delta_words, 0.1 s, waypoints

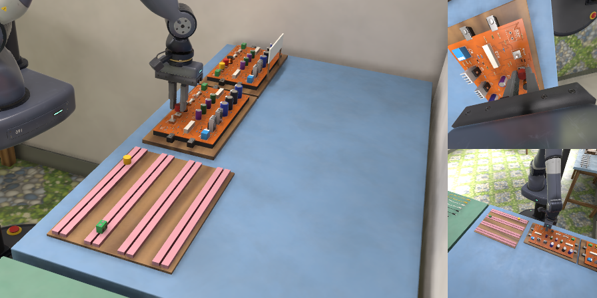R -78 642 1261, -1 100 0, -94 -1 34, 17. Base. Camera 696, 3 52 85, 100 -6 0

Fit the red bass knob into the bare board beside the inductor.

R down 5 cw 1 close 17 B500501500
